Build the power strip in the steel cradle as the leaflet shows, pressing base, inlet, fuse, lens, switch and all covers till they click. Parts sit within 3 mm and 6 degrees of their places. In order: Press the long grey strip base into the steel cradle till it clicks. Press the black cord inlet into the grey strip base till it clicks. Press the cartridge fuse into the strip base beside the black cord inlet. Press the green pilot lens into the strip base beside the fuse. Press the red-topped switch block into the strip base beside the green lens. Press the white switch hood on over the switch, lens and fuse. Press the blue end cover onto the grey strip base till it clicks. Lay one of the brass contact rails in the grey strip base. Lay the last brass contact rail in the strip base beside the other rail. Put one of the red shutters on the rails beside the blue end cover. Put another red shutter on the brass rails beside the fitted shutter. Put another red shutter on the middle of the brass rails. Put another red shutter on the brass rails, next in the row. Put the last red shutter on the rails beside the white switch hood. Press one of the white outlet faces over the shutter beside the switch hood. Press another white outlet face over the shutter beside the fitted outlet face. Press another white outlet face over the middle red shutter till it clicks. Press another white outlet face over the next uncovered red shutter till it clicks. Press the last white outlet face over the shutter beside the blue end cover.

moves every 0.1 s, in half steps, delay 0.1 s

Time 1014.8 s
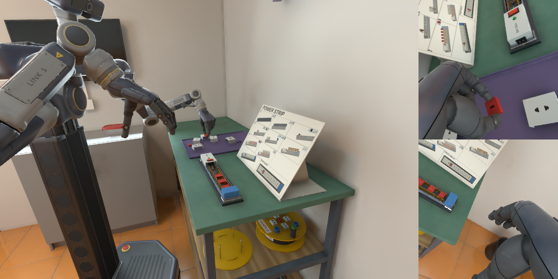C519 R459539374500600500599500517096t515488623i521606624m504606625r487607622l472604602e402533313 L492593531500600500441499581011t515471624i515435625m507455562r490458556l478458551e408566548

L507498414500462500500
L508500411500464500500
L509500413499464498500
L507500414499464498500
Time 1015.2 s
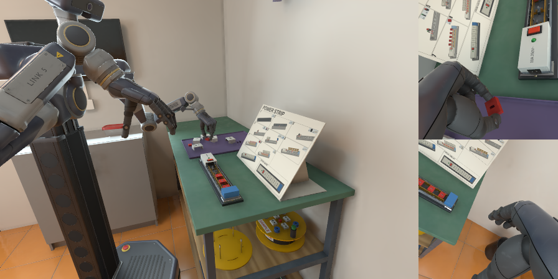C519 R459539374500600500599500517096t515488623i521606624m504606625r487607622l472604602e402533313 L494593512500600501421500562011t515471624i515435625m507455562r490458556l478458551e407573542

L507502414500464500500e518522470
L507504414500464500500e526518471
L509504413500462500500e534518466
L509504413500462500500e541516461
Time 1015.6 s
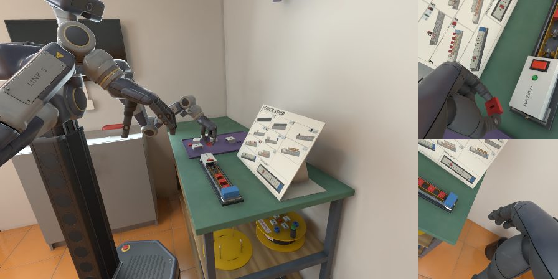C519 R459540374500600500599500517096t515488623i521606624m504606625r487607622l472604602e402533313 L496594493500600501408500538011t515471624i515435625m507455562r490458556l478458551e410578535

L507506414502464499500e548512461
L507508414502464499500e555508461
L507508414499464498500e562502456
L509510415499462498500e567496452
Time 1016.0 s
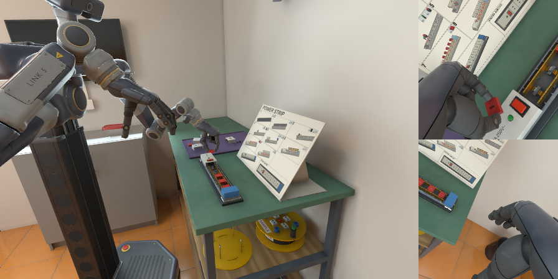C519 R459540373500600500599500517096t515488623i521606624m504606625r487607622l472604602e402533313 L498596473500600501401500512011t515471624i515435625m507455562r490458556l478458551e421581526

L509514415500462500500
L508518418500466500500
L507522424499468498500
L504526443499474498500
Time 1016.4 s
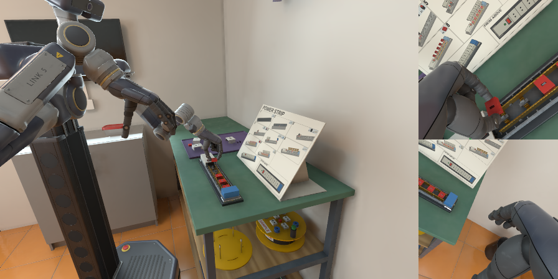C519 R460540373500600500599500517096t515488623i521606624m504606625r487607622l472604602e402533313 L500599455499600501401500485011t515471624i515435625m507455562r490458556l478458551e435580514

L501530463500484500500
L500522483500492500500
hold
hold
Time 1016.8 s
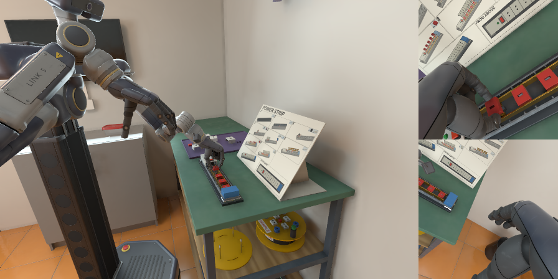C519 R459540373500600500599500517096t515488623i521606624m504606625r487607622l472604602e402533313 L501605448500600501404500474011t515471624i515435625m507455562r490458556l478458551e440579506

Lt502487496r500499500
hold
hold
hold
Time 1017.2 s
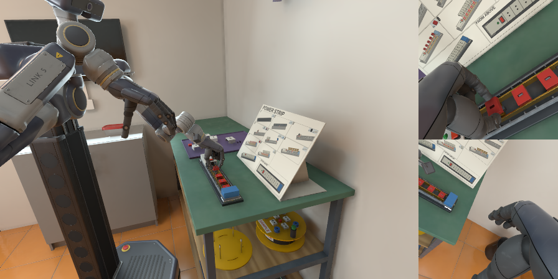C519 R459540373500600500599500517096t515488623i521606624m504606625r487607622l472604602e402533313 L501604448500600501403500474011t516471624i515435625m507455562r490457556l478458551e440579506

L498500504
hold
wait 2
L498502501
L498504501
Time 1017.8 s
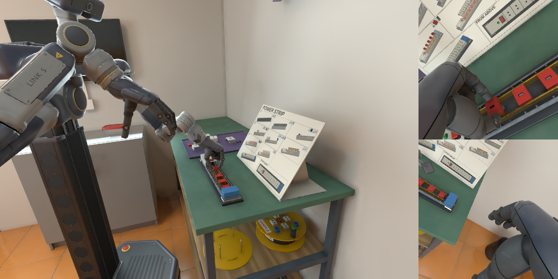C519 R459540373500600500599500517096t515488623i521606624m504606625r487607622l472604602e402533313 L501605448500600501403500474011t516471624i515435625m507455562r490457556l478458551e440579506

L498506501
L498506501
L497506502
L497506502
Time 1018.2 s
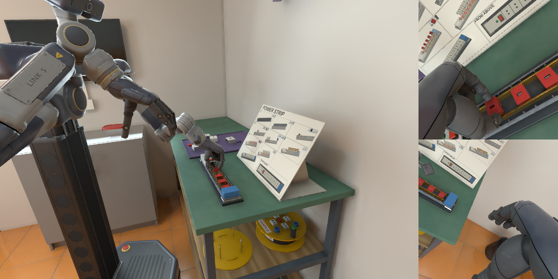C519 R459540373500600500599500517096t515488623i521606624m504606625r487607622l472604602e402533313 L501606448500600501403500474011t516471624i515435625m507455562r490457556l478458551e439580506

L498504501
hold
hold
Lt500491498i501510498
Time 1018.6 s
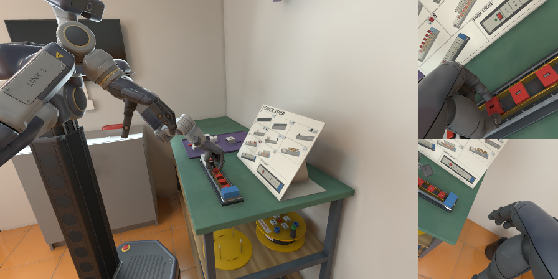C519 R459540373500600500599500517096t515488623i521606624m504606625r487607622l472604602e402533313 L501607448500600501403500474011t516471624i515435625m507455562r490457556l478458551e438580506

Lt500497499i500503499
Lt500501500i500499500
Lt500502500i500498500
Lt500503500i500497500
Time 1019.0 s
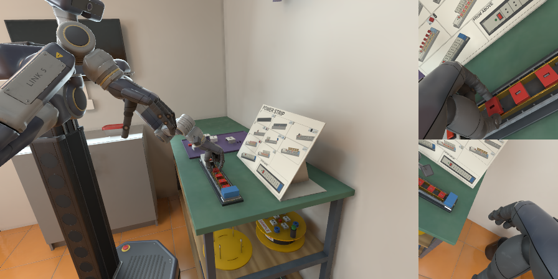C519 R459540373500600500599500517096t515488623i521606624m504606625r487607622l472604602e402533313 L501607448500600501403500474012t515472624i515434626m507455562r490457556l478458551e438580506

Lt500504500i500496500
Lt500505500i500495500m500501505r500502503l501502502
Lt500504500m500501506r500501503l500501503
Lm499500506r500502507l501502506
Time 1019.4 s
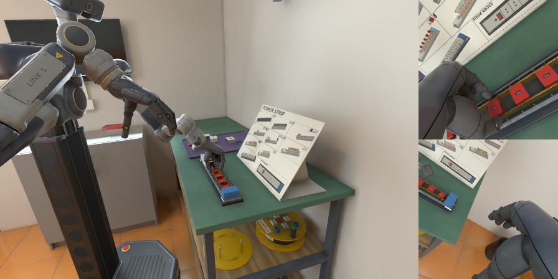C519 R459540373500600500599500517096t515488623i521606624m504606625r487607622l472604602e402533313 L501607448500600501403500474018t515476624i515429626m507456563r490457557l478459552e438580506

Lm499500506r500500504
L498496504500502500500m500500506r500500504l500500503
L496480508500504500500m500501504r500500502l500500502e505494511
L493464517499508498500m500500502r500500502l500500502e506492518
